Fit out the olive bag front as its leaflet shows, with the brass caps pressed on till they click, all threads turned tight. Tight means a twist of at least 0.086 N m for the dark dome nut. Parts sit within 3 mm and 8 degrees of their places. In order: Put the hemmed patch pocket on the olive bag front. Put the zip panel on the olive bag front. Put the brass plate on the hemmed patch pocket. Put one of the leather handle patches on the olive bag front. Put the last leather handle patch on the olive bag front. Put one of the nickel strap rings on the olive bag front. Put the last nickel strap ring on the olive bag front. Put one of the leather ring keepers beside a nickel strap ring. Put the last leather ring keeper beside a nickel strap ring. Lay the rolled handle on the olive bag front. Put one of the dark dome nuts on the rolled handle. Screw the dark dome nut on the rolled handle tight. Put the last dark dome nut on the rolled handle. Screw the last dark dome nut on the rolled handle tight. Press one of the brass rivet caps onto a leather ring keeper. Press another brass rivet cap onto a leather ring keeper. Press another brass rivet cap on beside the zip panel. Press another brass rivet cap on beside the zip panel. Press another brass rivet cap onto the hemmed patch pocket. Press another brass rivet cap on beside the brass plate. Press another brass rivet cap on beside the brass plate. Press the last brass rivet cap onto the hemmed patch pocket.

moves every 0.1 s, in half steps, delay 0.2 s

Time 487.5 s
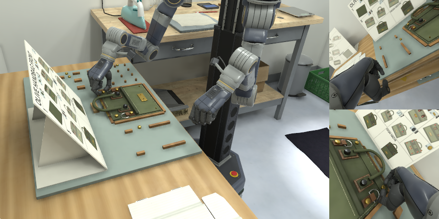C533 R443656512500600499441499419006t518531606i518562608m507543572r490540563l479539557e484641597 L538643447501600500587499549006t518469607i518438608m507456574r491460566l479461560e586646504

R501504502502500499500
R502494504
R500482504500498500500i499502500
R484478514498492501500
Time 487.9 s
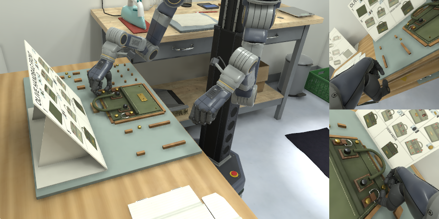C533 R443656512500600500441500419011t518528606i518565608m506544574r490540566l479539560e484641597 L538643447501600500587499549006t518469607i518438608m507456574r491460566l479461560e586646504

R465482529500482500500
R444492546500472500500i500499500
R426498559498464501500
R418502567498460501500
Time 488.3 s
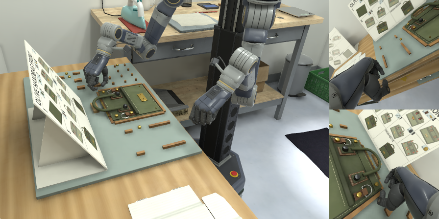C533 R439652515500600500447500415012t518528606i517567608m506544574r490540566l479539560e481639599 L538643447501600500587499549006t518469607i518438608m507456574r491460566l479461560e586646504

R415504568498458501500
R415504568500458500500e443454529
R415502568500458500500e436448523
R418502567497458499500e437446512
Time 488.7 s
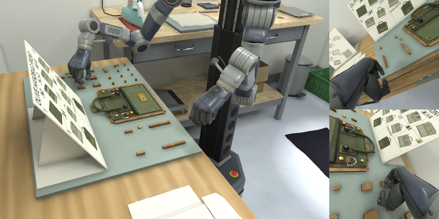C533 R419653531500600499478499402012t518528606i517566608m506544574r490540566l479539560e474634605 L538643447501600500587499549006t518469607i518438608m507456574r491460566l479461560e586646504

R423500562497460499500e441442501
R439498548498468501500e451446494
R460500532498478501500
R480500518499490503500
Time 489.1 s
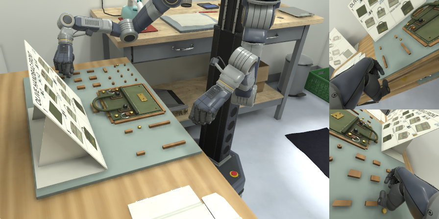C533 R400653545501600498509498400012t518528606i517566608m506544574r490540566l479539560e460622608 L538643448501600500587499549006t518469607i518438608m507456574r491460566l479461560e585646504

R496498506501496502500
hold
hold
hold
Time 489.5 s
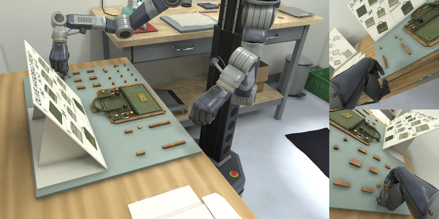C533 R396654548501600497517497401012t518528606i517566608m506544574r490540566l479539560e455616607 L538643448501600500587499549006t518469607i518438608m507456574r491460566l479461560e586646504

hold
R507504501
R513510500498502501500
R513514499
R511518499
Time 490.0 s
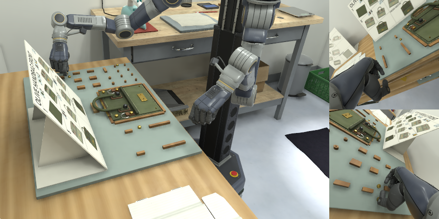C533 R397654548501600497516497401012t518528606i517566608m506544574r490540566l479539560e455617607 L538643448501600500587499549006t518469607i518438608m507456574r491460566l479461560e586646504

R506516499
R504510500
hold
R503500501
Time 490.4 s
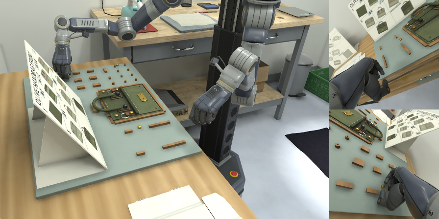C533 R398658548501600497516496401012t518528606i517566608m506544574r490540566l479539560e458620608 L538643448501600500587499549006t518469607i518438608m507456574r491460566l479461560e586646504

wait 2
Rt500505500i500495500
hold
Ri501495500
R502500499i501495500
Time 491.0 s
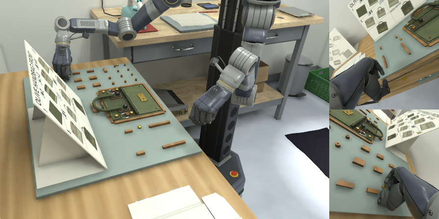C533 R399658548501600497516497401012t517528606i517566608m506544574r490540566l479539560e458620608 L538643447501600500587499549006t518469607i518438608m507456574r491460566l479461560e586646504

Ri501495500
Rt500502500i500495500
Rt500503500i500495500
Rt500502499i500498499l500500499
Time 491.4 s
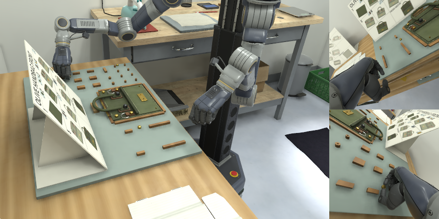C533 R399658547501600497516496401004t517533606i519559608m506544574r490540566l479539560e458620608 L538643448501600500587499549006t518469607i518438608m507456574r491460566l479461560e586646504

Rt501507496i501493495m500500497r500500498l501501498
Rt502512493i503489492r500500497l501500497
Ri503488493m500500497l501501497
Rt501513494i501487493m500500497r500500497
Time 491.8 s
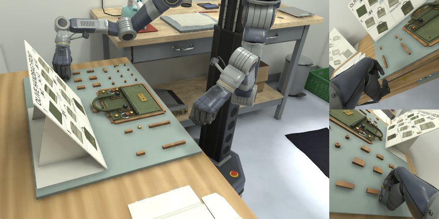C533 R399659547501600497516496401002t517534606i518557608m506544574r490540565l479539559e458620608 L538643447501600500587499549006t518469607i518438608m507456574r491460566l479461560e586646504

Rm500500497r500500497l501500498
Rt502513493m500500497l500500498
Rm500500497r500500497l500500498
R503498501
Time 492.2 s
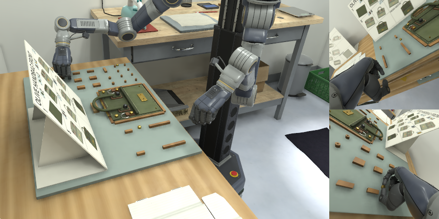C533 R399658547501600496516496401001t517534606i522557608m506544570r490540562l479540556e458620608 L538643448501600500587499549006t518469607i518438608m507456574r491460566l479461560e586646504

R503492501i499487492m500500497r500501497l500501498
R504484500
R508476498501502502500m500500497l500501498
R528474494
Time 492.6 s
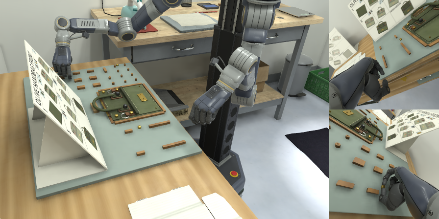C533 R399658548501600497516497401001t518534606i522557608m506544566r490540559l479540554e458620608 L538643447501600500587499549006t518469607i518438608m507456574r491460566l479461560e586646504

R554480488500504500500m500501498r499501499l500501499
R581488480500508500500t502511494i503488493l500501499e547540516
R605496474502510499500t501510495i502490494e561550513
R616500470502510499500t502511494i503488493r500501499
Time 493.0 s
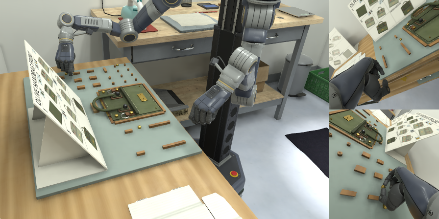C533 R403654546500600497514497401001t518534606i518557608m506544564r490541557l478541552e461623610 L538643448501600500587499549006t518469607i518438608m507456574r491460566l479461560e586646504

R618498469502510499500t502512493i503487492
R618498469502512499500t502513493i503487491r500501499
R618500469502512499500
R618500469502510499500t501513493
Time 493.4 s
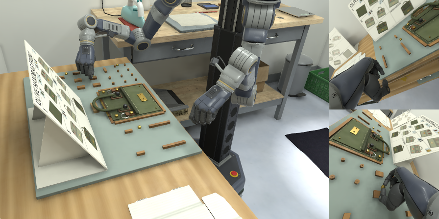C533 R429653540500600498506498400001t518534606i518557608m506545563r490542556l478542551e477635611 L538643448501600500587499549006t518469607i518438608m507456574r491460566l479461560e586646504

R618500469502510499500
R616500470502510499500
R613500472502510499500
R596498475502508499500
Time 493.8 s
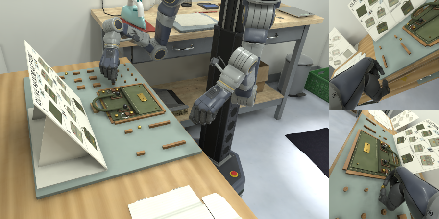C533 R455653533500600499496499400001t518534606i518557608m506545563r490543556l478542551e498644605 L538643447501600500587499549006t518469607i518438608m507456574r491460566l479461560e586646504

R571498482500506500500
R544500491e571492463
R519502498502500499500t501511494i502488492r500501500
Rt501510495i502489493
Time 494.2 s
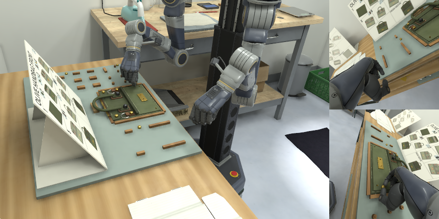C533 R476653528500600500490500401001t518534606i518557608m506545563r490543556l478542551e524646593 L538643447501600500587499549006t518469607i518438608m507456574r491460566l479461560e585646504

R499500503t501505498i500493496
hold
Rt501506497i501493496
R501500502
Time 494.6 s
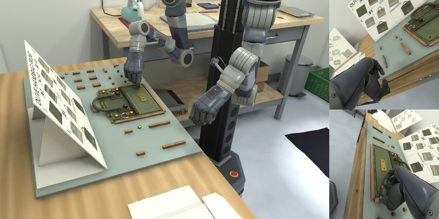C533 R478653527500600500490500401001t517534606i521557608m506545563r490543556l478542551e527646591 L538643447501600500587499549006t518469607i518438608m507456574r491460566l479461560e585646504

R502502504
R502506504
R501508502
R501508502
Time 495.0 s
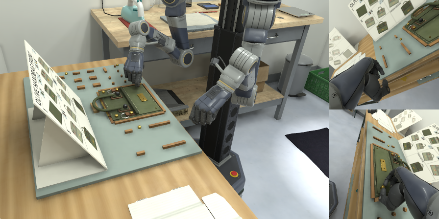C533 R478653528500600500490500401002t518534606i518557608m506545563r490543556l478542551e527646591 L538643447501600500587499549006t518469607i518438608m507456574r491460566l479461560e585646504

R501508502
R501510502
R501510502t501507497i502492496
R501512502t501508496i502491495
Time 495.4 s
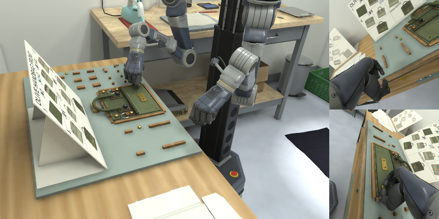C533 R478655528500600500489500401002t518534606i518557608m506545563r490543556l478542551e530645589 L538643447501600500587499549006t518469607i518438608m507456574r491460566l479461560e585646504

R501512502t501510495i502490494
R501512502t501511495i502488493
Rt501512495i502487493
Ri503486493
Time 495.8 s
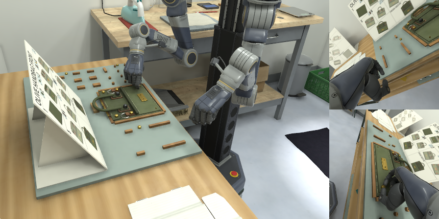C533 R478656528500600500489500401002t518534605i519557607m506545563r490543556l478542551e532645589 L538643447501600500587499549006t518469607i518438608m507456574r491460566l479461560e586646504

hold
hold
R501500502500500500500
hold
hold
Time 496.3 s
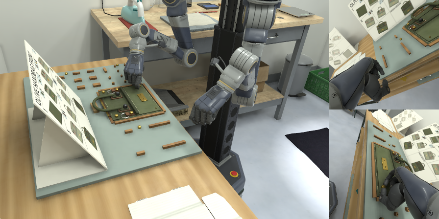C533 R478656528500600500490500401002t518534605i518557607m506545563r490543556l478542551e532645589 L538643447501600500587499549006t518469607i518438608m507456574r491460566l479461560e585646504

Rt502513493
R501498502
hold
hold
hold
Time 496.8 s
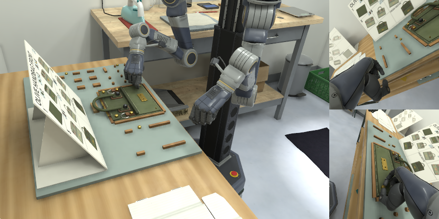C533 R478655528500600500490500401002t518534606i518557608m506545563r490543556l478542551e531645589 L538643447501600500587499549006t518469607i518438608m507456574r491460566l479461560e585646504

Rt501509495i502490494
Rt500503499i500497499
Rt500499500i500501500
Rt500497500i500502500
Rt500496501i499504500
Rt500497500
Rt500499500i499504500m500500501r500499501l500500501
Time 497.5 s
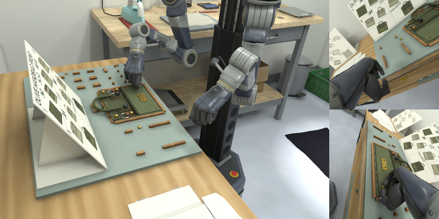C533 R478655528500600500490500401004t518532606i518558608m506545563r490543556l478542551e531645589 L538643447501600500587499549006t518469607i518438608m507456574r491460566l479461560e585646504

Rt500501499m500499505r500498503l501498503
R501500502t500501500i500501499m500498507r500497505l500499503
Rt500501500m500498508r500498506l501498505
Rm500500506l500499503
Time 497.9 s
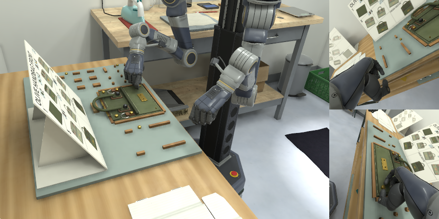C533 R478655528500600500490500401007t518531606i518562608m506544566r490542558l478541553e531645589 L538643447501600500587499549006t518469607i518438608m507456574r491460566l479461560e585646504

Rm500501504
Rm500501502r500500502l500500502
Rt500497500i500504500m500500502r500500502
R501502502m500500501r500500502
R499500503t500497500r500500502l501500502
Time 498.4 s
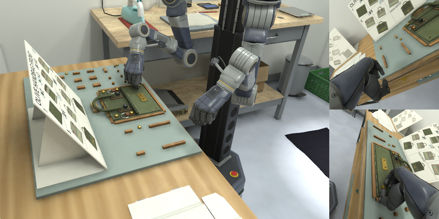C533 R478655528500600500490500401006t518531606i518562608m506543573r490540563l478539556e531645589 L538643447501600500587499549006t518469607i518438608m507456574r491460566l479461560e585646504

R497490503500502500500
R487480506
R463480515500506500500
R437488525500512500500
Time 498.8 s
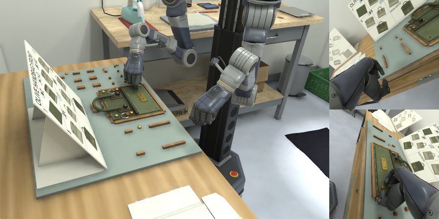C533 R478655528500600500489500401011t518528606i518566608m506543574r490540566l479539559e530645589 L538643447501600500587499549006t518469607i518438608m507456574r491460566l479461560e585646504

R414496533498516501500
R397500539498518501500
R391500542498518501500
R390500542498518501500e425482543
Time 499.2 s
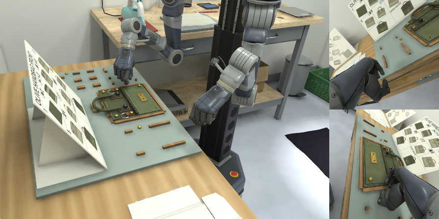C533 R467652531500600500483500401011t518528606i518566608m506543574r490540566l479539559e512647598 L538643447501600500587499549006t518469607i518438608m507456574r491460566l479461560e585646504

R390502542498520501500e433480540
R391502542498520501500e440478532
R393502541498520501500e444476526
R391502542499520503500e444474522
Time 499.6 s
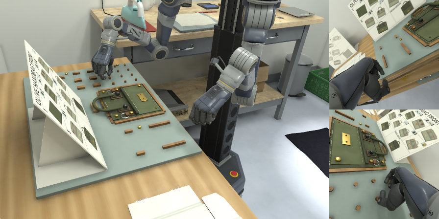C533 R439653541500600499467499406011t518528606i518566608m506543574r490540566l479539559e495643608 L538643447501600500587499549006t518469607i518438608m507456574r491460566l479461560e585646504

R391500542499520503500e446472516
R392500539497520503500e447468514
R397502539497518503500
R409502536499516503500
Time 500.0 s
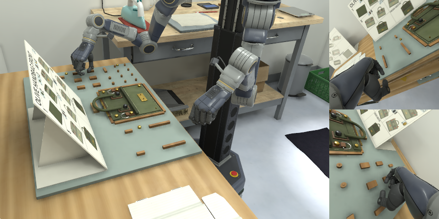C533 R415653550499600498453498412011t518528606i518566608m506543574r490540566l479539559e482637613 L538643447501600500587499549006t518469607i518438608m507456574r491460566l479461560e585646504

R432500525501512502500
R458500515501508502500
R484500508
hold
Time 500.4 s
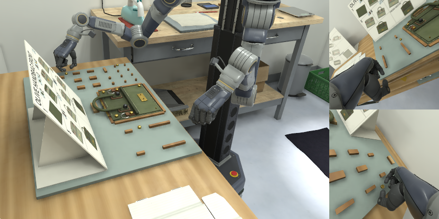C533 R394653557499600497443497418011t518528606i518566608m506543574r490540566l479539559e471630614 L538643448501600500587499549006t518469607i518438608m507456574r491460566l479461560e586646504

R503498501
hold
R502500499
R506504493
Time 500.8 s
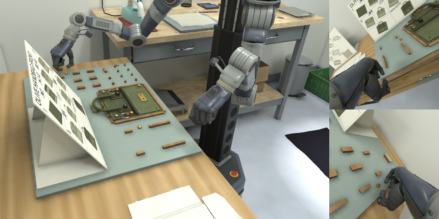C533 R392654558498600498442497419011t518528606i518566608m506543574r490540566l479539559e470629614 L538643448501600500587499549006t518469607i518438608m507456574r491460566l479461560e586646504

R510510489
R510516489498500501500
R507518492
R505514496
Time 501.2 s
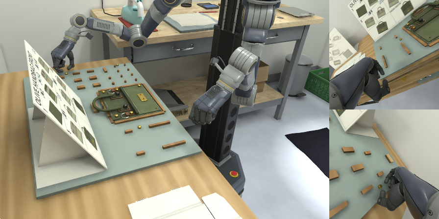C533 R393655556498600498441497419011t518528606i518566608m506543574r490540566l479539559e471630614 L538643448501600500587499549006t518469607i518438608m507456574r491460566l479461560e585646504

R504510498
hold
hold
Rt500505500i500495500
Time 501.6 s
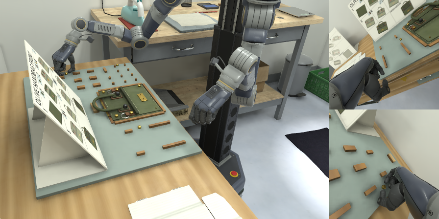C533 R393658555498600497441496419011t518528606i518566608m506543574r490540566l479539559e473632613 L538643447501600500587499549006t518469607i518438608m507456574r491460566l479461560e585646504

hold
Ri500495500
Ri501495500
Ri501495500
Rt500501500i501495500
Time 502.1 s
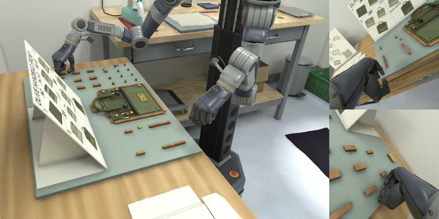C533 R393659555498600497441496419005t518532606i518562608m506543574r490540566l479539559e473632613 L538643448501600500587499549006t518469607i518438608m507456574r491460566l479461560e585646504

Ri500499500
Rt500504498i500496497m500500499r500500499l500500499
Rt501509495i501491494m500500497r500500497l500500497
Rt501512493i502488492
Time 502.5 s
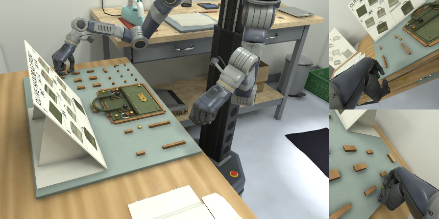C533 R393658555498600497441496419002t517533606i519558608m506543574r490540566l479539559e473632613 L538643447501600500587499549006t518469607i518438608m507456574r491460566l479461560e585646504

Ri502488493m500500497r500500497
Rt502513494i503487493m500500497r500500497l501501498
Rm500500497l501501498
Rm500500497r500500497l501501498
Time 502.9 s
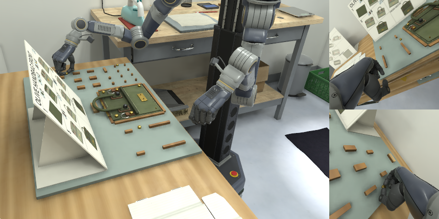C533 R393659555498600497441496419001t518535605i518558607m506543571r490540563l479539557e473632613 L538643447501600500587499549006t518469607i518438608m507456574r491460566l479461560e585646504

Rm500500497r500500497l500500498
hold
R503494501t501513493m500500497r500501497l500500498
R503488501
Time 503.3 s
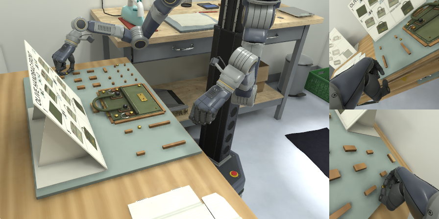C533 R393658555498600497441496419001t518535606i518557608m506543568r490540560l479541554e473632613 L538643447501600500587499549006t518469607i518438608m507456574r491460566l479461560e585646504

R501478502
R503472501m500501498r500501499l500501499
R509470496
R519472489
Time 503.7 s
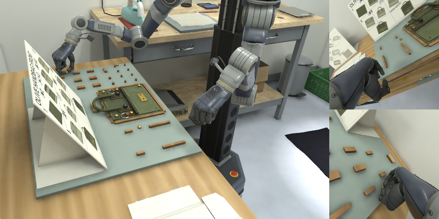C533 R393656556498600497441496419001t518535606i518557608m506543564r490541557l479541552e472631613 L538643447501600500587499549006t518469607i518438608m507456574r491460566l479461560e585646504

R543478478m500501499r499501499
R570488465502500499500e527520496
R588494452e538526491
R598498446e545530483
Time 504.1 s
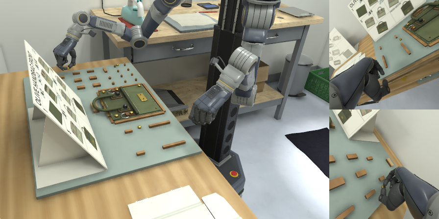C533 R398651553498600497441496419001t518535606i518557608m506545563r490542556l478541551e473632613 L538643448501600500587499549006t518469607i518438608m507456574r491460566l479461560e585646504

R603498446501500497500
R605498445
R605500445
R603500446502500499500
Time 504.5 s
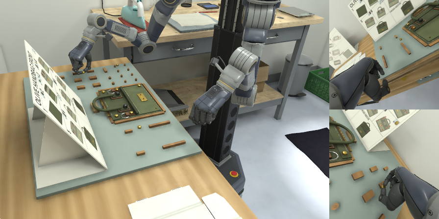C533 R419650542498600498441497419002t518535606i518557608m506545562r490542556l478542551e483638610 L538643447501600500587499549006t518469607i518438608m507456574r491460566l479461560e586646504

R603500446
R603500446e532512479
R603500446
R603500446501500497500
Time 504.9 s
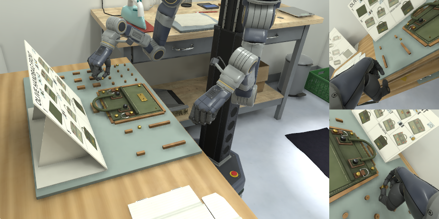C533 R439650531498600499441498419002t518535606i518557608m506545562r490542556l478542551e494644603 L538643447501600500587499549006t518469607i518438608m507456574r491460566l479461560e586646504

R603500446
R599500447
R588504452502498499500
R571506463e472494482
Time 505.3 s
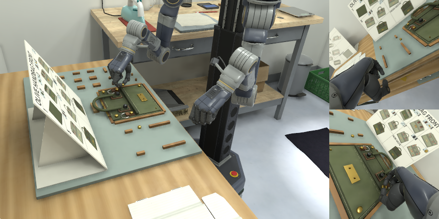C533 R465650517499600499441499419002t518535606i518557608m506545562r490542556l478542551e499645599 L538643447501600500587499549006t518469607i518438608m507456574r491460566l479461560e585646504

R543508478e486498489
R520508491e498500496
R508504498499500498500e502502499
Re501500502
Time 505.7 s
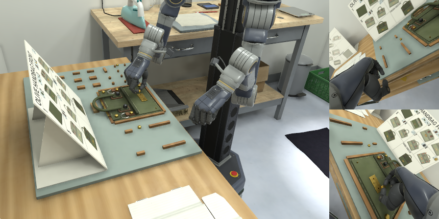C533 R480651509499600500441500419002t518535606i518557608m506545562r490542556l478542551e495645595 L538643447501600500587499549006t518469607i518438608m507456574r491460566l479461560e586646504

hold
hold
R501500502
R501502502
